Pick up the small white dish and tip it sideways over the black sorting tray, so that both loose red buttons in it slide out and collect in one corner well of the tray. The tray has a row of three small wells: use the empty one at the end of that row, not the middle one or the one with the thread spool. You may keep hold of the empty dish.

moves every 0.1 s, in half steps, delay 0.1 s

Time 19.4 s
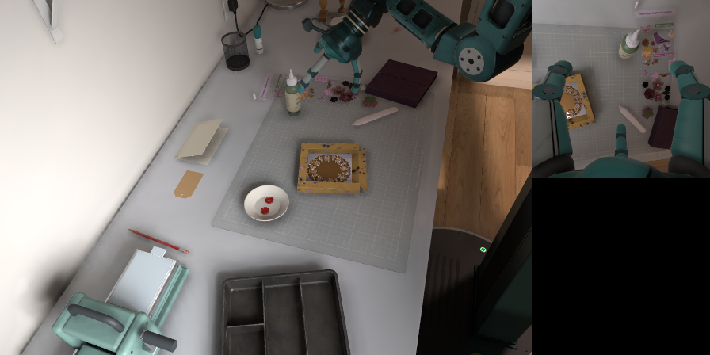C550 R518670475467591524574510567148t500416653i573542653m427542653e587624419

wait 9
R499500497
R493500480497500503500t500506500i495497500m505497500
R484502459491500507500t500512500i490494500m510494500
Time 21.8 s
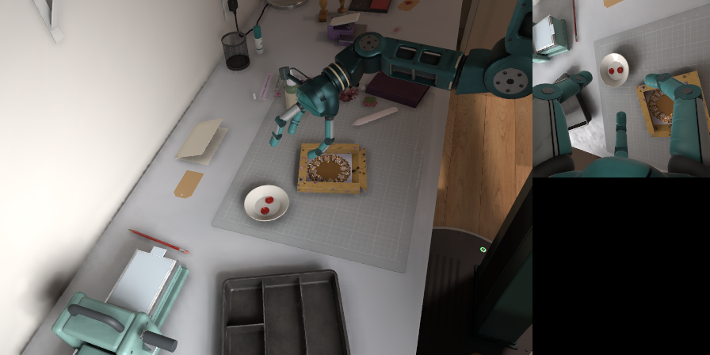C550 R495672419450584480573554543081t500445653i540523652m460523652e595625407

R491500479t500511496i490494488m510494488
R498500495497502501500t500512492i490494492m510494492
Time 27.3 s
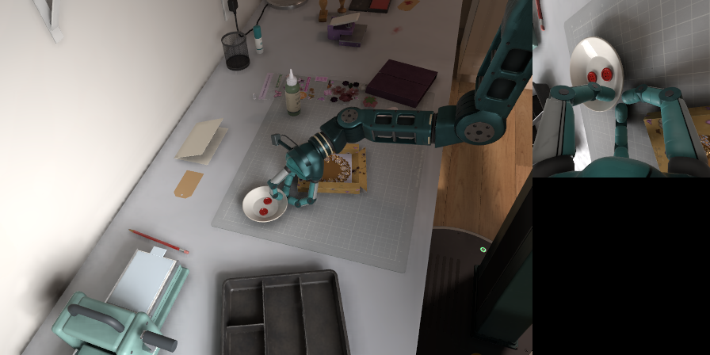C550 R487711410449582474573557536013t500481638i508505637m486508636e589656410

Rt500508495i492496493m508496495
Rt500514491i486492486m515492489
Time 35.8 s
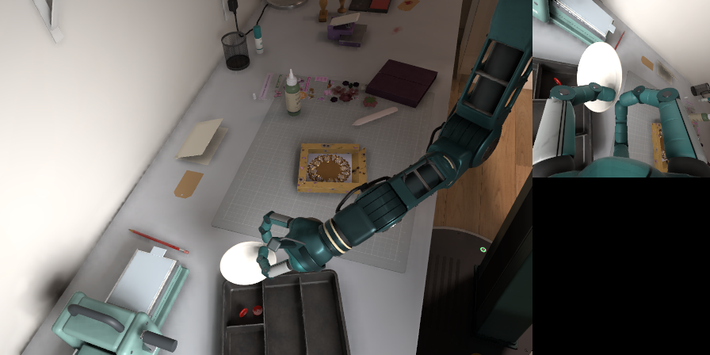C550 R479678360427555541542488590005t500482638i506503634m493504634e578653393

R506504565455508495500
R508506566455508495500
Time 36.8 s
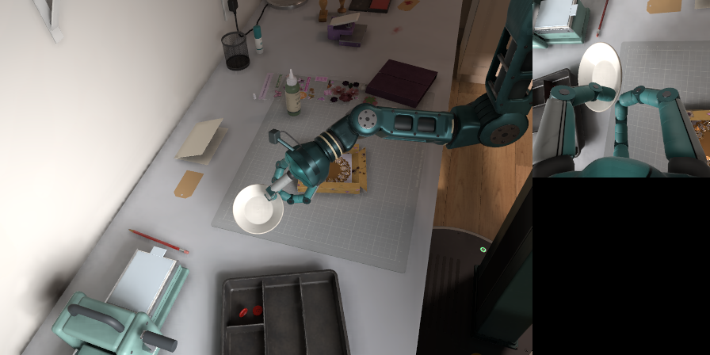C550 R484687395435575491553554565005t500482638i506503634m493504634e597656408

R506528550455508499500
R506530545455506499500
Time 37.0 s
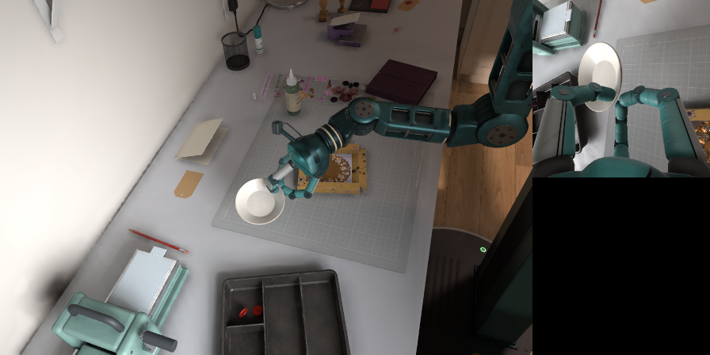C550 R485690400435573480555564554005t500482638i506503634m493504634e597656407

R505528536461506502500
R504524527469506503500
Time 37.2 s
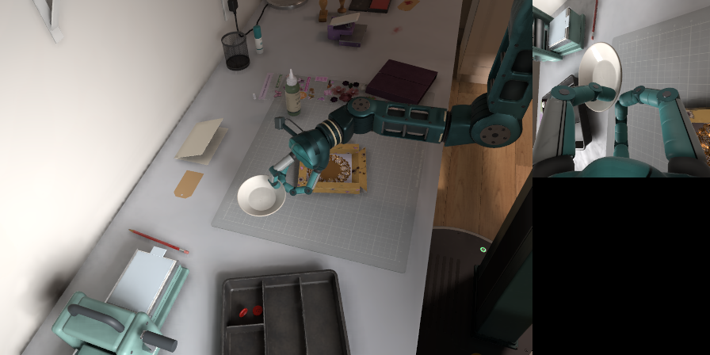C550 R486693405434569470556572541005t500482638i506503634m493504634e595656407

R504532523480508501500
R505544521492510499500
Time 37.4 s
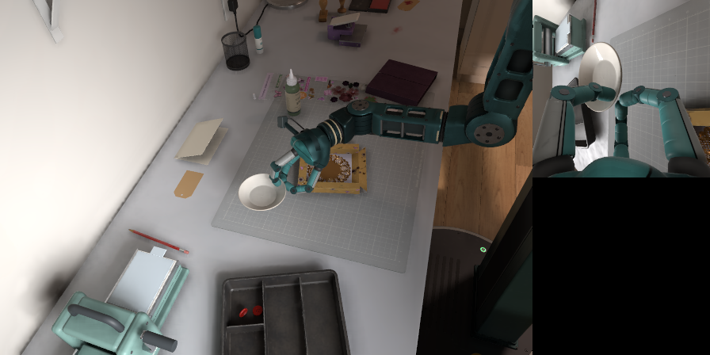C550 R486696408433565464556576532005t500482638i506503634m493504634e594656408

R502544512499508497500
R500538504504504495500
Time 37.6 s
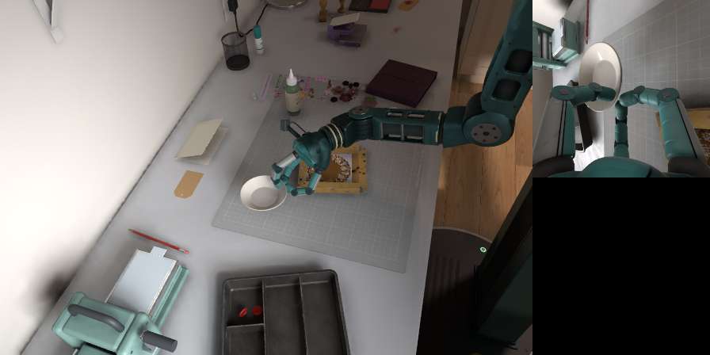C550 R487701410432565466558576529005t500482638i506503634m493504634e593656408

R500532500506500490500
R501528498509500484500
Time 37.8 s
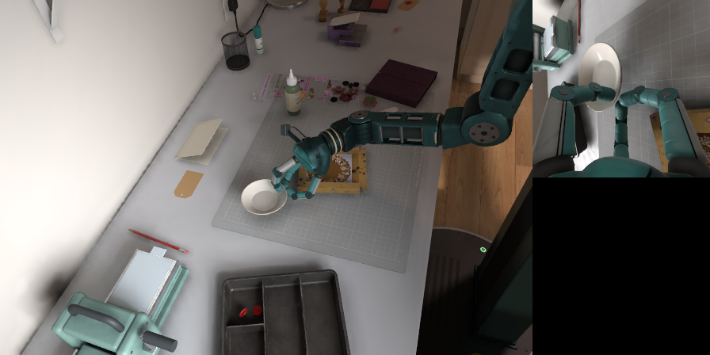C550 R486705410433567467560574530005t500482638i506503634m493504634e592656409

R501522498510500480500
R501516498511500478500
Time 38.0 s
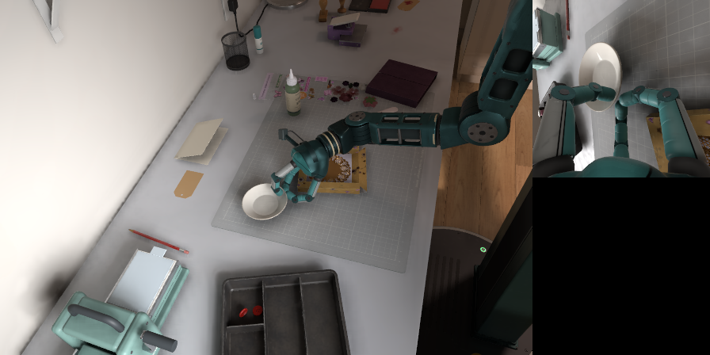C550 R487708410438572469565569532005t500482638i506503634m493504634e591656409

R500510500510500480500
R500506500509500484500
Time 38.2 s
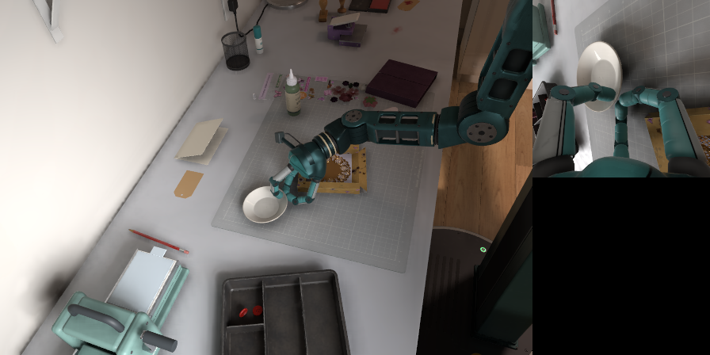C550 R487710410444578472570562535005t500482638i506503635m493504634e590656409

R500506500
R500506500501500496500
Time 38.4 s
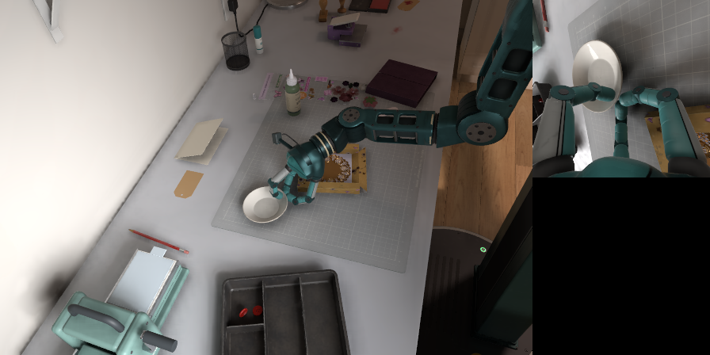C550 R487710410448581474573558536005t500481637i506503635m493504634e590656409

R500504500
hold
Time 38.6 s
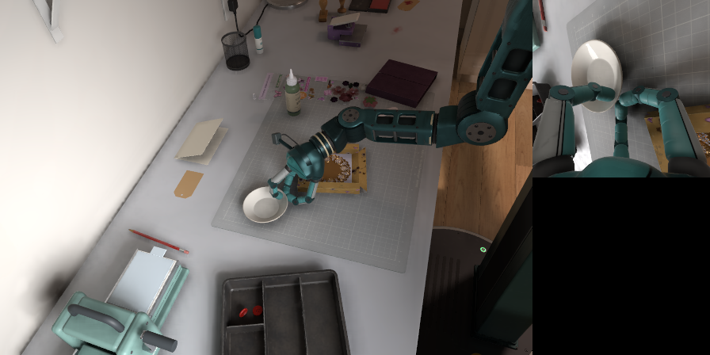C550 R487710410448581475573558536005t500481637i506503635m493504634e590656409

R500500500500500500500
hold
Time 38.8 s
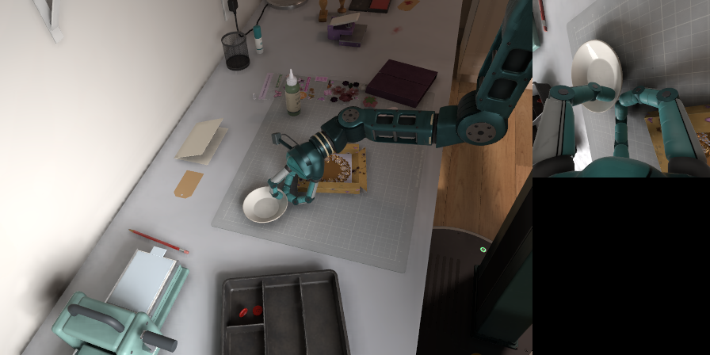C550 R487710410448581475573558536005t500481637i506503635m493504634e590656409

hold
hold
R500500500500500500500
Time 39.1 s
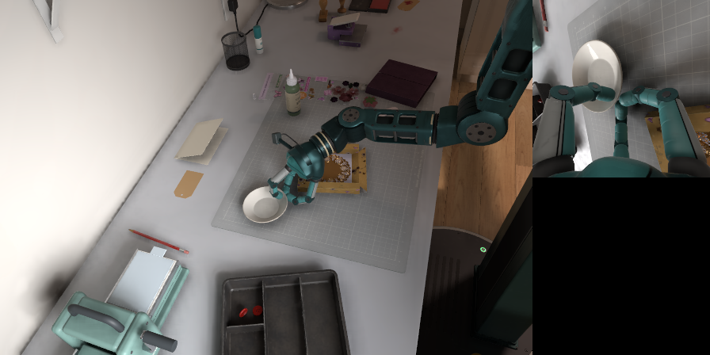C550 R487710410447581475573558536005t500481637i506503635m493504634e590656409

hold
hold
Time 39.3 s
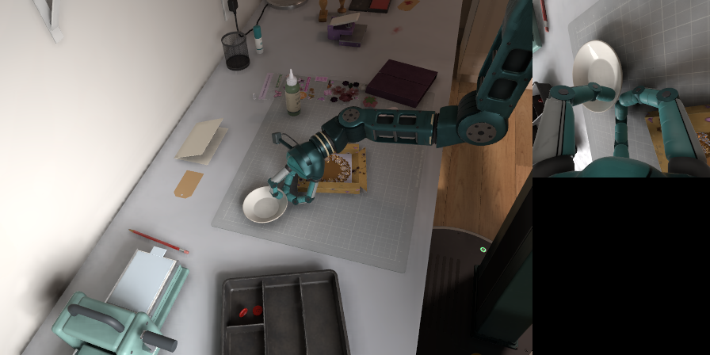C550 R487710410447581474572559536005t500481637i506503635m493504634e590656409

hold
Ri484491484
Rt500514489i488493487m508495489
Rt500503496i503502496m496502497
Rt500491500i518511501m482510502
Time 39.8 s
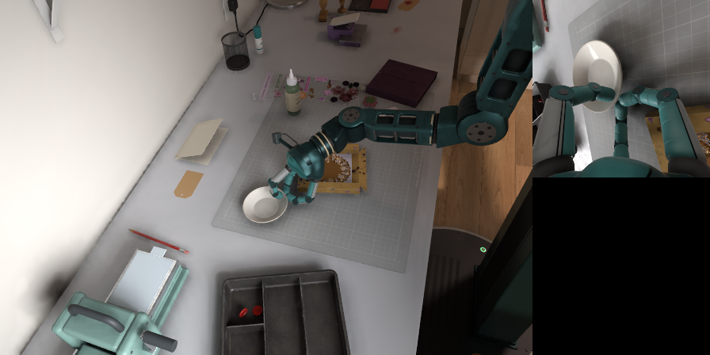C550 R487710410447581474572559536005t500481637i506503634m493504634e590656409

Rt500487500i519511502m480512503
Rt500485501i524514503m479512504
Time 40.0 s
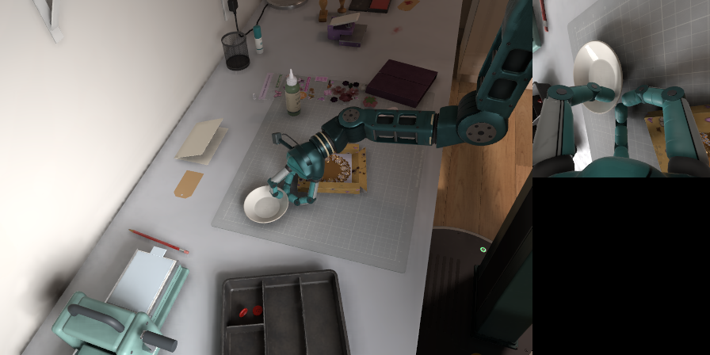C550 R487710410447581474573559536019t500478636i513508634m485508634e590656409

Rt500492500i513508502m489506502
Rt500498500i506503501m496502501
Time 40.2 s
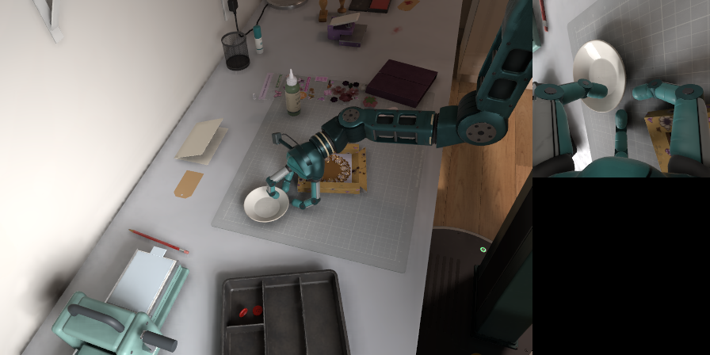C550 R487710410447581475573558536045t500468637i526515636m473516636e590656409

hold
R500496500i498499500m501499500
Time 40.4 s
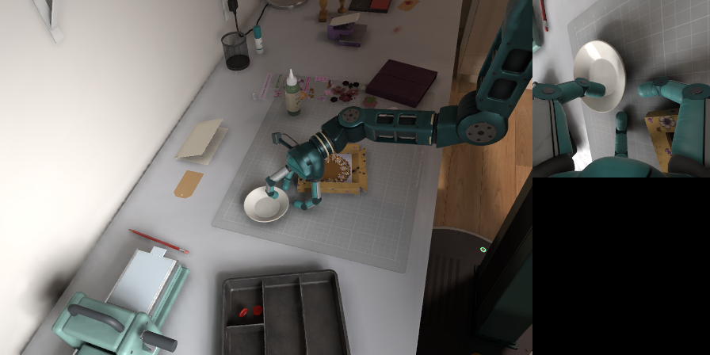C550 R487710410447581475573558536050t500467637i530517636m471517636e590656409

R502490501501500498500m502499500
R504478501m501499500
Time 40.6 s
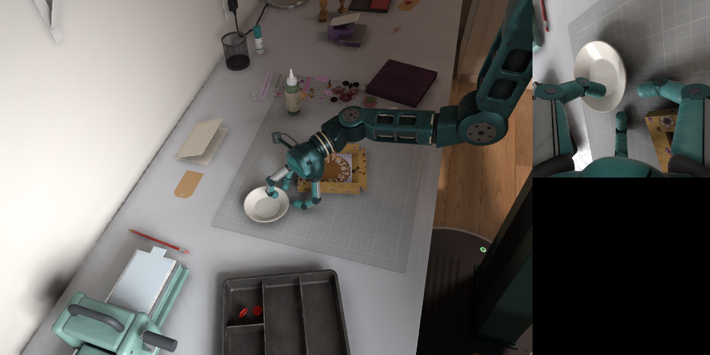C550 R487710410448581475573558536049t500468637i529517636m472516637e590656409

R504466501499500497500
R509448504501500496500
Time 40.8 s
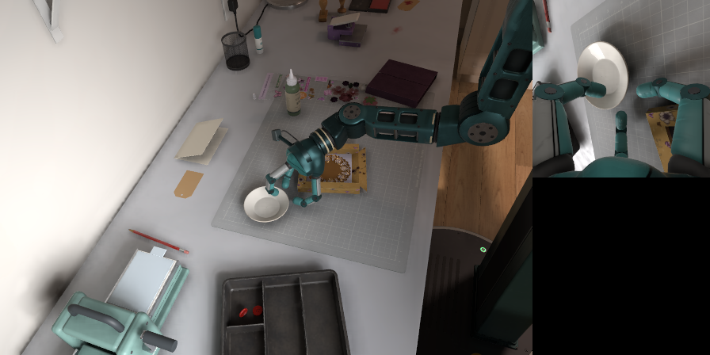C550 R487707410448582475573558536047t500468637i528516636m472516637e591656409

R514432508503500493500i501500501m499501501
R523426511506500485500t500496506i505503509m494503509
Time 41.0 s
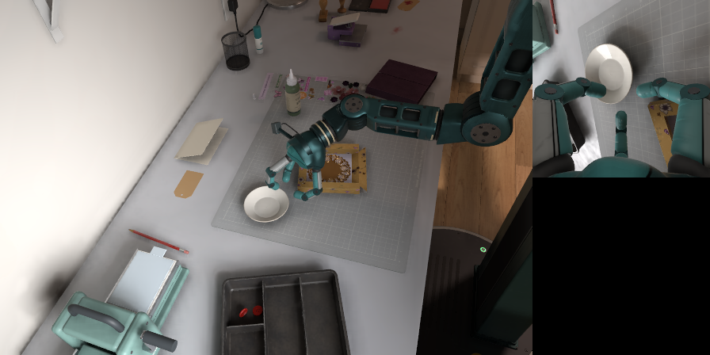C550 R489700411450583475574556537047t500468637i528516636m472516637e592656409

R530426516510500480500t500490514i506503512m493504512
R534436518510500480500t500490512
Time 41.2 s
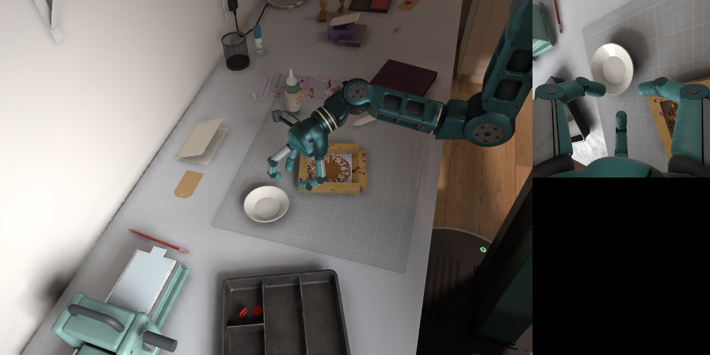C550 R492692412455586478577550538054t500466640i531518641m469518641e593656408

R533448520506500485500i504503506m496502506
R530462516504500491500t500496503
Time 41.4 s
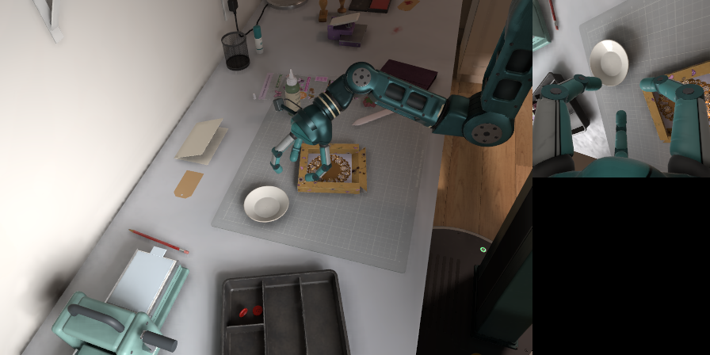C550 R496686414461590481581544540064t500458649i534520648m465520648e593656408

R525474512t500499501
R516486509t500501500
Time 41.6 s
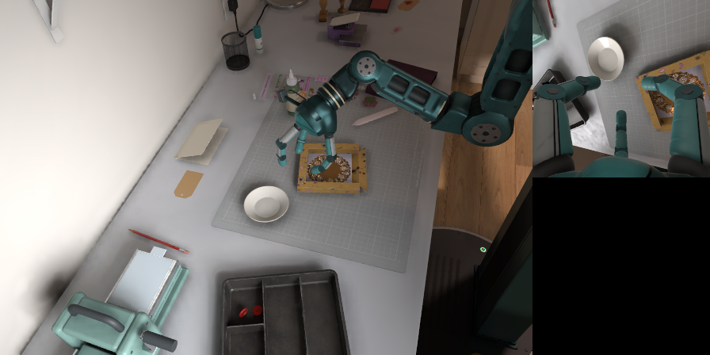C550 R499682416463591482582541540068t500457651i536521649m464521650e593656408

R506494502t500501499
hold
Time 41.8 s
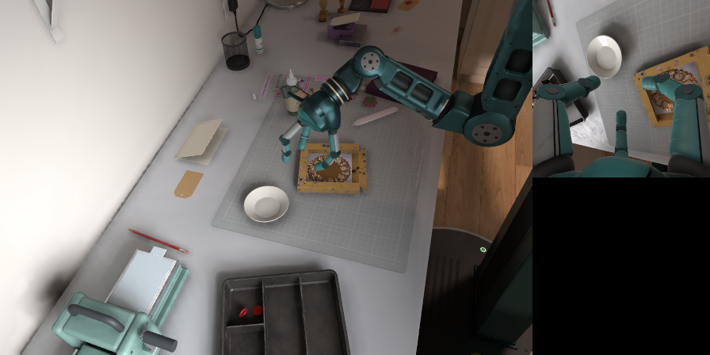C550 R500681417463591482582541540068t500457651i537521650m463521650e593656408

hold
hold
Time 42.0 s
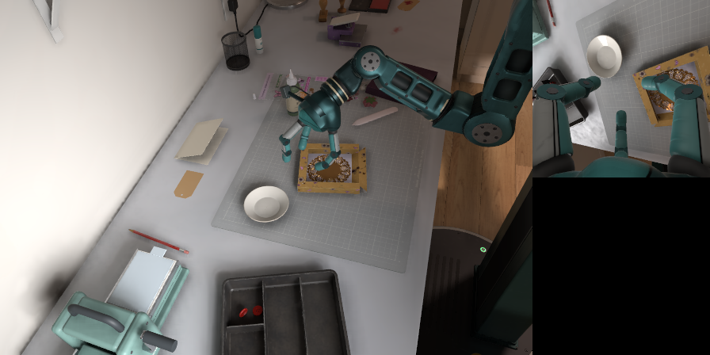C550 R500681417463591482582541540068t500457650i537521650m463521650e593656408

hold
hold
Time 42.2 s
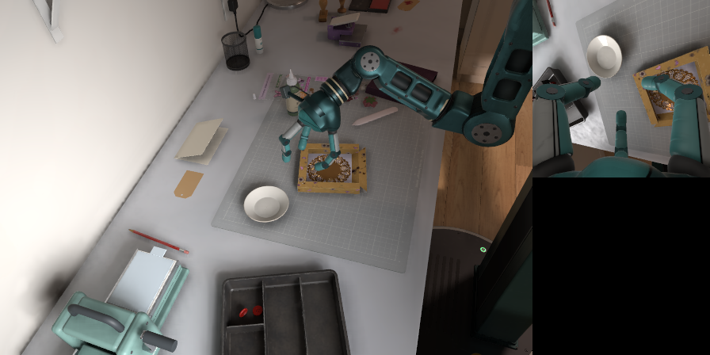C550 R500681417463591482582541540068t500457650i537521650m463521650e593656408

hold
hold
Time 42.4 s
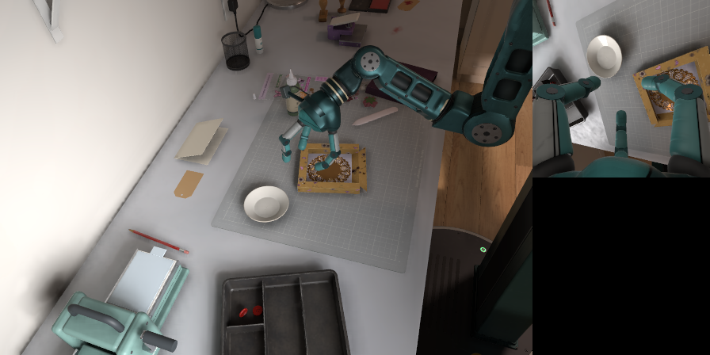C550 R500681417463591482582541540068t500457650i537521650m463521650e593656408

hold
hold
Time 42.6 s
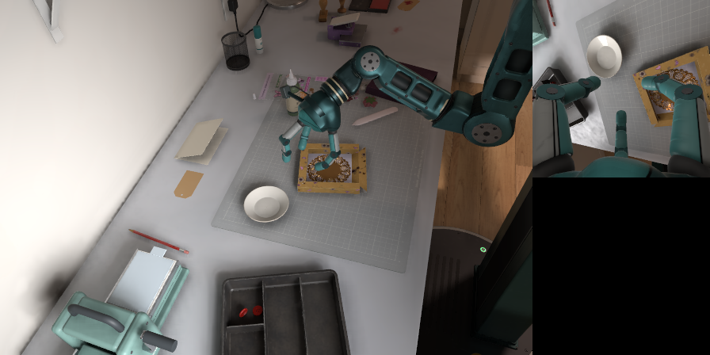C550 R500681417463591482582541540068t500457650i537521650m463521650e593656408

done
